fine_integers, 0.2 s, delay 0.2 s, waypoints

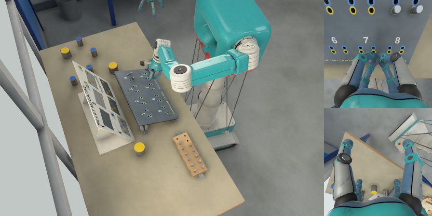R 322 -399 215, 0 0 -100, 0 100 0, 126, tips 0 -73 123, 72 0 123, 0 72 123, -72 0 123. L 428 39 108, 31 6 -95, 78 -58 22, 6, tips 0 10 122, 9 0 122, 0 -10 122, -10 0 123. Base. Camera 625 998 1303, -14 -52 -84, -97 26 0
32190,-39883,21534,0,-31404,10,12610,0,-7256,12322,7237,0,12328,0,7239,12327,-7238,0,12328,42804,3908,10772,26735,13914,4606,613,0,960,12215,904,0,12242,0,-993,12243,-1042,0,12269,0,0,0

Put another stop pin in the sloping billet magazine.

32227,-39814,21497,3,-31409,0,12610,0,-7253,12323,7235,0,12329,0,7235,12329,-7235,0,12329,44509,-2393,10456,26676,13871,4685,0,0,-382,11361,-1289,0,10755,-100,1207,10743,1321,0,10700,0,1,-1
